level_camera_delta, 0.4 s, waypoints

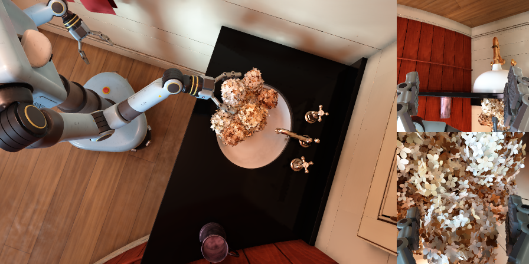R 130 1028 245, 95 29 -12, 10 6 99, 104. L -415 1216 462, 49 67 -56, 76 -1 65, 104. Camera 2034, -1 99 11, 100 1 0

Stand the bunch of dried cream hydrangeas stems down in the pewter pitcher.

R501499500500500500475 L500500500
